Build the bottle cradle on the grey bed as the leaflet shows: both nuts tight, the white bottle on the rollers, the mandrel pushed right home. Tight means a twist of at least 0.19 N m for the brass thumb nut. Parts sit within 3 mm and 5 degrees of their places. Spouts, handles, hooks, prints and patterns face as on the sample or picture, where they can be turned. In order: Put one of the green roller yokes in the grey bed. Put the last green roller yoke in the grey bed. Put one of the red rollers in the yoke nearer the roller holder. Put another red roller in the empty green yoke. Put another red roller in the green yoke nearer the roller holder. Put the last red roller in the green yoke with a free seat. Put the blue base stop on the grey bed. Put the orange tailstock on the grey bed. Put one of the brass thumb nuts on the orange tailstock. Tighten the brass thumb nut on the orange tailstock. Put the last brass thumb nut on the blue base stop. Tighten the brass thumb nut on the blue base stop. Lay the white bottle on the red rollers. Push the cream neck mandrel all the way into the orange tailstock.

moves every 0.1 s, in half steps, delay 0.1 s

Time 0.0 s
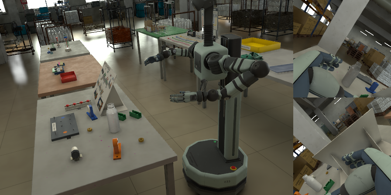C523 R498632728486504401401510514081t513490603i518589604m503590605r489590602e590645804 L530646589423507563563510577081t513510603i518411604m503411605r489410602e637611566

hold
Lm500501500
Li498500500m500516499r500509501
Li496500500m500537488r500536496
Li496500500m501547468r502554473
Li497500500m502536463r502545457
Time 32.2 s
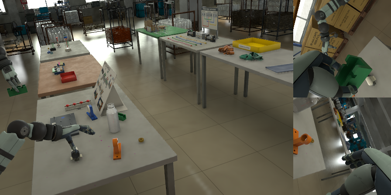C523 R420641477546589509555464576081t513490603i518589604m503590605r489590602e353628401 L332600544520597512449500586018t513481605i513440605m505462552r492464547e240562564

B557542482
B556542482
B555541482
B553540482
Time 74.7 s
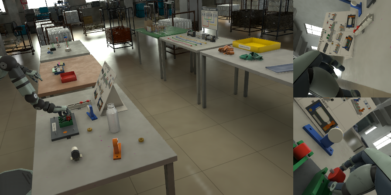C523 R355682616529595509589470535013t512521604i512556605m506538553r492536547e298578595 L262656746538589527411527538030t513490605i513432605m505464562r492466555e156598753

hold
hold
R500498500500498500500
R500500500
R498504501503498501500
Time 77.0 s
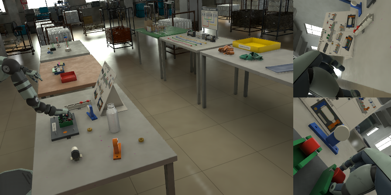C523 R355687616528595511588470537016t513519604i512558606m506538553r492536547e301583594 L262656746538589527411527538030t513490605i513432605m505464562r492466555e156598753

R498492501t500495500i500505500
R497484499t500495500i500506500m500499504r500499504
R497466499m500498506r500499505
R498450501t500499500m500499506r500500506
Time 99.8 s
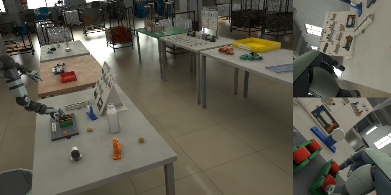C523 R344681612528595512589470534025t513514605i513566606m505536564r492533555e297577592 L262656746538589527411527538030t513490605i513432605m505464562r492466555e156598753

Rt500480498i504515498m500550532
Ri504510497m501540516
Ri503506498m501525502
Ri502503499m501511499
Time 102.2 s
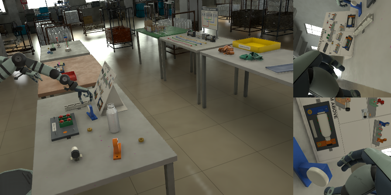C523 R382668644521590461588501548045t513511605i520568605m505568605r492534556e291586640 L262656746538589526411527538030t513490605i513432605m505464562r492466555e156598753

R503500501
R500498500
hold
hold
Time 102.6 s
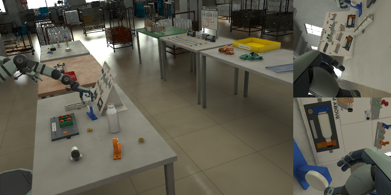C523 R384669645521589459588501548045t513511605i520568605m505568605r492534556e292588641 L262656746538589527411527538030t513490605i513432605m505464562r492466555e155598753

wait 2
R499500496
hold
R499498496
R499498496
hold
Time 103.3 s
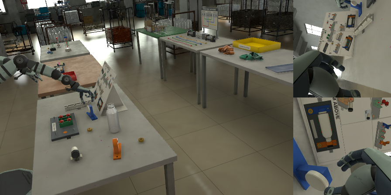C523 R384669645521589459588501548045t513511605i520568605m505568605r492534556e292588641 L262656746538589526411527538030t513490605i513432605m505464562r492466555e156598753

R499500498
R499510496
R499524496
R498536494502502499500
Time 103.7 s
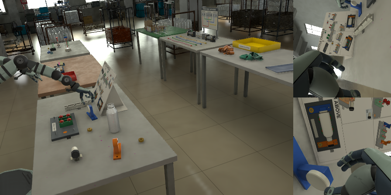C523 R384671644521589459588501548045t513511605i520568605m505568605r492534556e292589641 L262656746538589526411527538030t513490605i513432605m505464562r492466555e156598753

R498540494
R499534496
R499518498
R497508499
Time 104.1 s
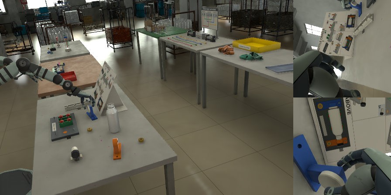C523 R384679644521589459588501548045t513511605i520568605m505568605r492534556e294594641 L262656746538589526411527538030t513490605i513432605m505464562r492466555e156598753

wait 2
R499498498
Rt501507500i498494500m498494500
Rt502514500i498490501m498490501
Ri498490501m499490501
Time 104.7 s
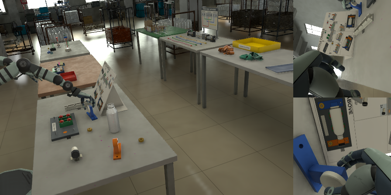C523 R384679644521589459588501548043t513512605i519567605m505567605r492534556e295594641 L262656746538589526411527538030t513490605i513432605m505464562r492466555e156598753

Rt501509500i499490500m500490500
Rt501508500i500492499m500492499
Rt501511498i500489497m500487497
Rt501517497
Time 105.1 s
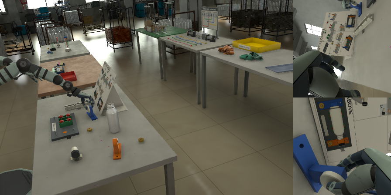C523 R384679644521589459588501548026t514520606i518558606m503557606r492534556e295594641 L262656746538589526411527538030t513490605i513432605m505464562r492466555e156598753

Rt501521494
Rt501523494i499492498
Rt500524493
Rt500526492
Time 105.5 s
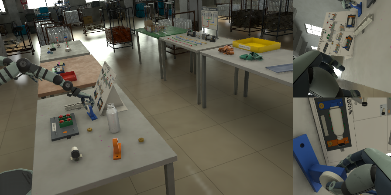C523 R384679644521589459588501548024t515520606i518556606m503556607r492534556e295594641 L262656746538589526411527538030t513490605i513432605m505464562r492466555e156598753

hold
hold
R497492497500498500500
R493480498500496500500
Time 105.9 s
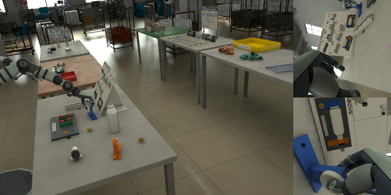C523 R384679644521589459588501548024t514521606i517558606m503557607r492534556e295594641 L262656746538589526411527538030t513490605i513432605m505464562r492466555e156598753

R487458498500488500500
R476440497500480500500
R463428497500470500500
R451426497501460502500
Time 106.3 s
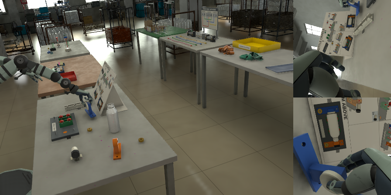C523 R381672644524589461583501555024t515521606i517558606m503557607r492534556e292587640 L262656746538589526411527538030t513490605i513432605m505464562r492466555e156598753

R444438495501454502500
R440456496500450500500
R437476495499446503500
R437490493499442503500
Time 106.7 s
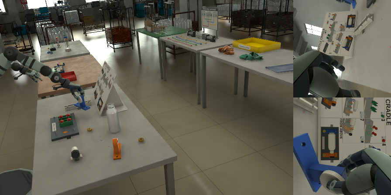C523 R370659644535589472560502580024t515521606i517558606m503557607r492534556e285572633 L262656746538589526411527538030t513490605i513432605m505464562r492466555e156598753

R434498492499442503500
R434500492499442503500
R435502494498444501500
R437504493500444500500
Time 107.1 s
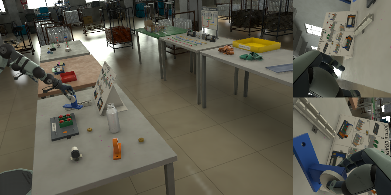C523 R356658643543590488520503598024t515521606i517558606m503557607r492534556e284567624 L262656746538589526411527538030t513490605i513432605m505464562r492466555e156598753

R439512494501446502500
R444520495498450501500
R452524495498458501500
R463524495498466501500
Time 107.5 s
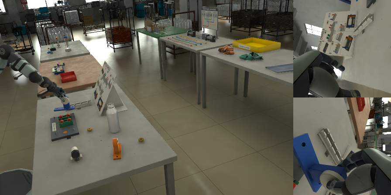C523 R343661643544590506480504598024t515521606i517558606m503557607r492534556e287567618 L262656746538589527411527538030t513490605i513432605m505464562r492466555e156598753

R473518496500476500500
R482512495500486500500
R489504497
R496498499501498502500
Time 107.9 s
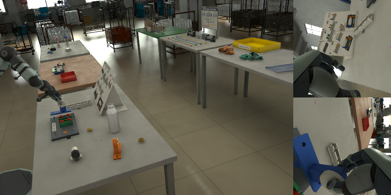C523 R337665642542590514461504592024t515521606i517558606m503557607r492534556e290570617 L262656746538589526411527538030t513490605i513432605m505464562r492466555e156598753

R498496501
R497498499500500500500
hold
hold
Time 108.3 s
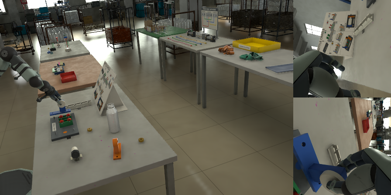C523 R337665642541590515460503592024t515521606i517558606m503557607r492534556e290570617 L262656746538589527411527538030t513490605i513432605m505464562r492466555e156598753

R497500499
R497502499501500497500
R498506501503498497500
R500508500
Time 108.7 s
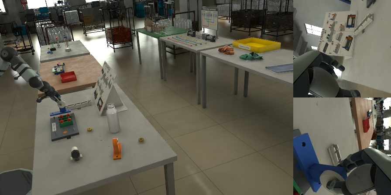C523 R337666642543589515460504592024t515521606i517558606m503557607r492534556e291570617 L262656746538589527411527538030t513490605i513432605m505464562r492466555e156598753

R499508498501498497500
R497508499
R497508499
R497506499
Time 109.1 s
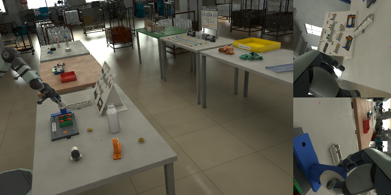C523 R337668642543589516459503591024t515521606i517558606m503557607r492534556e292572617 L262656746538589527411527538030t513490605i513432605m505464562r492466555e156598753

R497506499
R497508499
R497508499
R497508499
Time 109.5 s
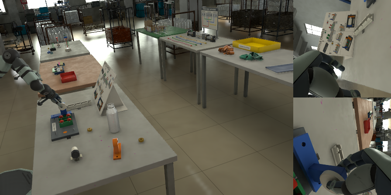C523 R337671642543589516459503591024t515521606i517558606m503557607r492534556e293573617 L262656746538589527411527538030t513490605i513432605m505464562r492466555e156598753

R497508499
R497506499
R497506499
R497508499
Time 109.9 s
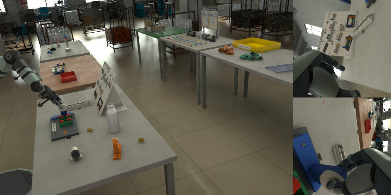C523 R337673642543589516459503591024t515521606i517558606m503557607r492534556e294575617 L262656746538589527411527538030t513490605i513432605m505464562r492466555e156598753

R497508499
R499508498
R499506498
R497502499
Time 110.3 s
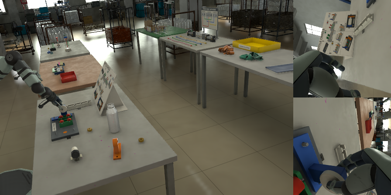C523 R337675642543589516459503591024t515521606i517558606m503557607r492534556e296576617 L262656746538589527411527538030t513490605i513432605m505464562r492466555e156598753

hold
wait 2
R499500498t498502499i500495499m500494498
Rt501500500i500499500m500499500
Rt500499500i500501500m500501500
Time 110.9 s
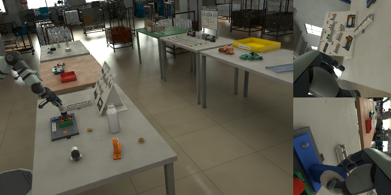C523 R337675642543589517459503591024t514521606i517558606m503557607r492534556e296577617 L262656746538589526411527538030t513490605i513432605m505464562r492466555e156598753

hold
Rt500501500i500502500m500502500
R497498499t500500499
R497492499t500496499i499505499m500505499
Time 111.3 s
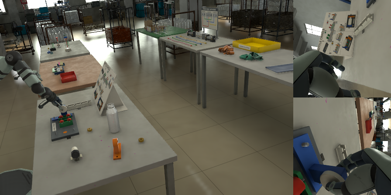C523 R337675642543589516459503591028t515519606i517560606m502559607r492534556e296577617 L262656746538589526411527538030t513490605i513432605m505464562r492466555e156598753

R499484498t499493499i501506499m501506498
R499470496t499492499i502508499m502508498
R499458492500502500500t499495500i502505500
R505456475501508504500t499498500i502502500m502503500
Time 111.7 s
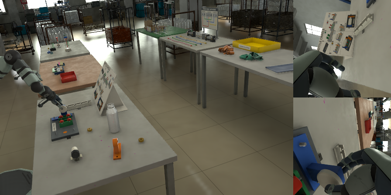C523 R337672642543589516459503591040t514513605i518566605m503565606r492534556e294574616 L262656746538589527411527538030t513490605i513432605m505464562r492466555e156598753

R510460459500514506500
R516470438498522507500i501499500m501500500
R520482420499526509500
R524492410499530511500
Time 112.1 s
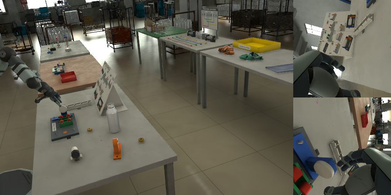C523 R339664633542590511469503595044t513511605i520568605m505568606r492534556e291569611 L262656746538589526411527538030t513490605i513432605m505464562r492466555e156598753

R527498407499532511500
R526498405500532513500
R526498403500532513500
R524498406501532510500
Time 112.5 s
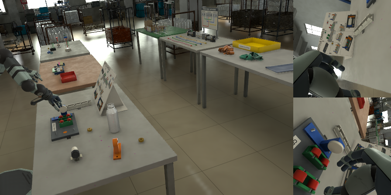C523 R345663613535594502492501600044t513511605i520567606m505568605r492534556e292570600 L262656746538589526411527538030t513490605i513432605m505464562r492466555e156598753

R525498408501530510500
R522496417501528510500
R517498429501524508500
R513498450501516504500
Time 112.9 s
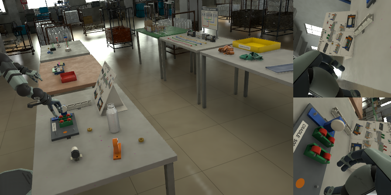C523 R350663593526596495515501599044t513511605i520567606m505568605r492534556e293573588 L262656745538589527411527538030t513490605i513432605m505464562r492466555e156598753

R507498468501510502500
R501496485501506502500
hold
R498498501
